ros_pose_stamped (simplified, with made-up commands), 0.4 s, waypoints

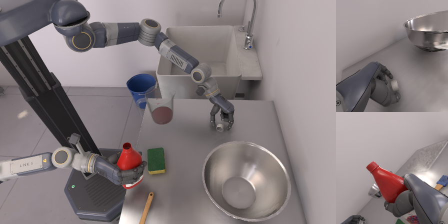R 541 134 166, 20 96 -21, 98 -19 7, 20, tips 18 26 124, 20 68 124, 3 53 128, -13 58 120, -27 66 109. L 550 511 22, 22 -33 -92, -87 -48 -3, 27, tips 15 -18 124, 15 -76 125, 6 -43 74, -10 -40 66, -22 -39 60. Camera 906 17 793, -55 37 -75, 62 78 -8
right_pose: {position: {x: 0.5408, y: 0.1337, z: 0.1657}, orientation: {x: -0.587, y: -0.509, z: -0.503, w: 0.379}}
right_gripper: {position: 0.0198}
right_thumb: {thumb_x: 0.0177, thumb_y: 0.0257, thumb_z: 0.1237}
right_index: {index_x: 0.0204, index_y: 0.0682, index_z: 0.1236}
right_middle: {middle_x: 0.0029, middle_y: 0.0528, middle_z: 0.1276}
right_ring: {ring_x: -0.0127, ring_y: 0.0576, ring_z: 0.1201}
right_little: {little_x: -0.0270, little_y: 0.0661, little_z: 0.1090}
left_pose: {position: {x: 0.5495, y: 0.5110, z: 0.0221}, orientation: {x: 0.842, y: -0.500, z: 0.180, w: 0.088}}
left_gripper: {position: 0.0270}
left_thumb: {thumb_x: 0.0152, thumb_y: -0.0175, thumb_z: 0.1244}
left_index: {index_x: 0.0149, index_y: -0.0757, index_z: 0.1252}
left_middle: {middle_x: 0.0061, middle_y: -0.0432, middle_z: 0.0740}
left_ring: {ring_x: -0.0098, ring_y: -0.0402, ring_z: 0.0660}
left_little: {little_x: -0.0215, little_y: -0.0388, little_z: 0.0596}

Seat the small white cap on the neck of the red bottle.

right_pose: {position: {x: 0.5405, y: 0.1337, z: 0.1663}, orientation: {x: -0.589, y: -0.510, z: -0.500, w: 0.377}}
right_gripper: {position: 0.0050}
right_thumb: {thumb_x: 0.0193, thumb_y: 0.0628, thumb_z: 0.1096}
right_index: {index_x: 0.0203, index_y: 0.0628, index_z: 0.1229}
right_middle: {middle_x: 0.0053, middle_y: 0.0360, middle_z: 0.1192}
right_ring: {ring_x: -0.0125, ring_y: 0.0563, ring_z: 0.1196}
right_little: {little_x: -0.0270, little_y: 0.0660, little_z: 0.1090}
left_pose: {position: {x: 0.5488, y: 0.5122, z: 0.0207}, orientation: {x: 0.812, y: -0.479, z: 0.296, w: 0.155}}
left_gripper: {position: 0.0272}
left_thumb: {thumb_x: 0.0145, thumb_y: -0.0171, thumb_z: 0.1243}
left_index: {index_x: 0.0148, index_y: -0.0755, index_z: 0.1252}
left_middle: {middle_x: 0.0060, middle_y: -0.0433, middle_z: 0.0742}
left_ring: {ring_x: -0.0099, ring_y: -0.0401, ring_z: 0.0651}
left_little: {little_x: -0.0213, little_y: -0.0388, little_z: 0.0596}
